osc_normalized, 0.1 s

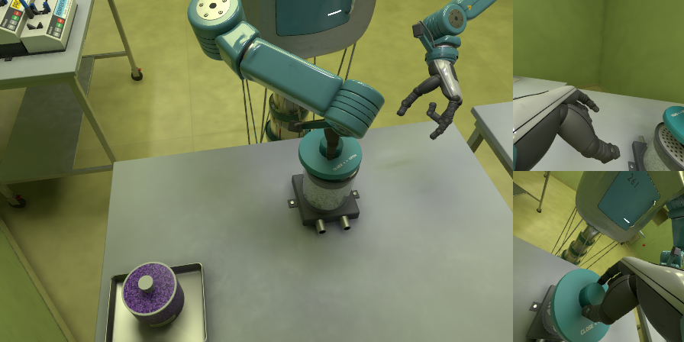R 470 -95 228, 0 0 -100, -87 49 0, 25, tips 17 19 124, 17 73 125, 6 45 63. L 462 116 215, 23 -67 -71, -95 -32 0, 50, tips 15 -2 124, 15 -91 125, 7 -44 74. Base. Camera 915 -379 810, -58 16 -80, 29 96 -3

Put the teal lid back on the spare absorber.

[-0.015, 0.027, -0.043, -0.004, 0.013, 0.057, 0.79, 0.000, 0.000, 0.000, 0.000, 0.000, 0.000, 0.000, 0.000, 0.000, 0.000, 0.000, 0.000, 0.000, 0.000, 0.000, -0.04, 0.000, 0.000, 0.000, 0.000, 0.000, 0.000, 0.000, 0.000, 0.000, 0.000, 0.000, 0.000]
